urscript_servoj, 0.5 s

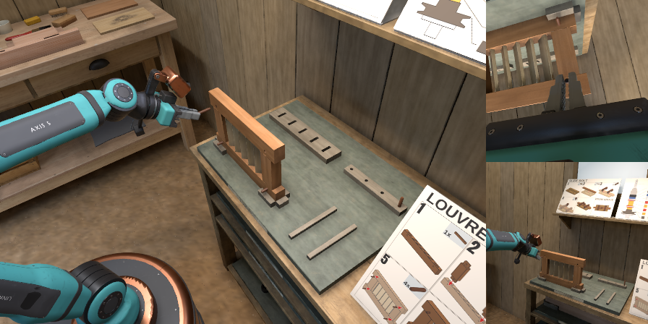R joints -24 -29 132 -40 32 51, 513 121 199, 82 0 -57, 1 100 0, 8. Base. Camera 246 -649 771, 33 64 -70, 84 -54 -9
servoj([-0.4235, -0.5094, 2.2971, -0.7035, 0.5516, 0.8844])
rq_move(238)
set_base([0.000, 0.000, 0.0000])

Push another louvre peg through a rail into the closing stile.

servoj([-0.3966, -0.4833, 2.2889, -0.7115, 0.5096, 0.8793])
rq_move(237)
